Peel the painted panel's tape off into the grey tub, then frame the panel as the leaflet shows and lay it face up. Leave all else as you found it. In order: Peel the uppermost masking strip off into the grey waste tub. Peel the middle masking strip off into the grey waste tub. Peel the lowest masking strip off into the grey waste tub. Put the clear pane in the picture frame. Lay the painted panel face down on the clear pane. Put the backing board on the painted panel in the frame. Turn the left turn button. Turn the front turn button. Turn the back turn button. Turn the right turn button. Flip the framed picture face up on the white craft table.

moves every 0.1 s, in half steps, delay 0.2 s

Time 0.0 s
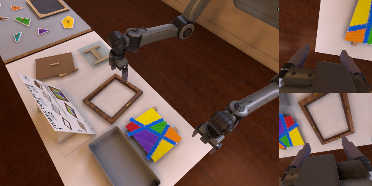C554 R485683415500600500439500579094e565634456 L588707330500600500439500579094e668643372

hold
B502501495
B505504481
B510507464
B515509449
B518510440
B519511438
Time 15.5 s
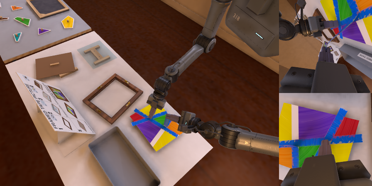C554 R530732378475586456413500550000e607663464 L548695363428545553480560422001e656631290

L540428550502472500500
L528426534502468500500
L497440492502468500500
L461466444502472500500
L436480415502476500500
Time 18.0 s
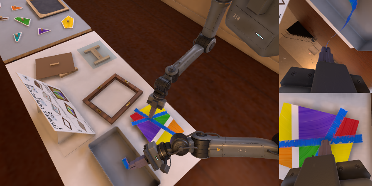C554 R530732378475586456413500550000e607663464 L503695299415546474551559438001e635641301

L502576502497498496528
L502546500
L502520500
hold
hold
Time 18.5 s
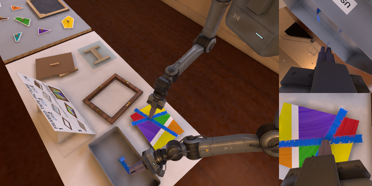C554 R530732378475586456413500550000e607663464 L503715299417547472553556436012e628646310

hold
hold
hold
hold
hold
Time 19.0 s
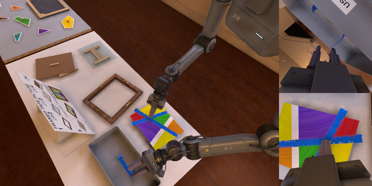C554 R530732378475586456413500550000e607663464 L503715299417547472553556437029e628646311

hold
R502482502 L511474489
R500450500 L521450479
R497434494 L524444471
R495440493 L517450474
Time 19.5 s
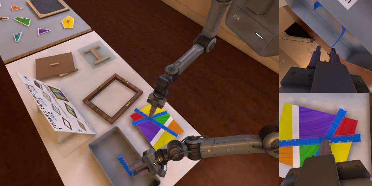C554 R530729379475587457413500550000e608663464 L505711298417547472554556437029e630646309

R496464498 L510470487
R498488500
hold
hold
hold
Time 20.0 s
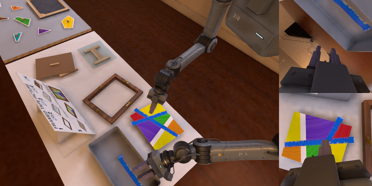C554 R530719378475587457413500550000e609663464 L508703294417548472554556437029e637642301

hold
L498498500
L498498498
hold
hold
hold
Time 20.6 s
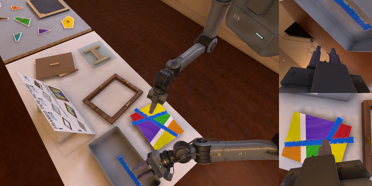C554 R530719378475587457413500550000e609663464 L508702294417548472553556437029e636642301

B500498503
B499494510
B498488520
B498482530
B498476540
B497471549
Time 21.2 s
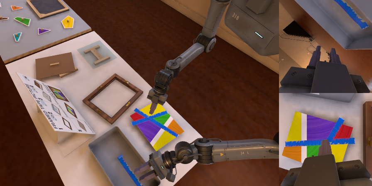C554 R530719377476587456412500547000e607663465 L511702292418547469555556438029e640641304

B497466557
B497461563
B497458569
B497456573
B497454576
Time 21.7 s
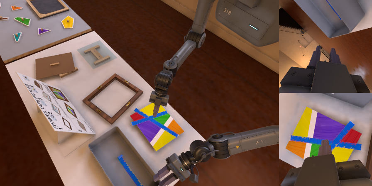C554 R535719373484587453405500531000e593663474 L530703286424548456565556449029e656641322

B497453578
B497453579
B497454577
B497456574
B497458570
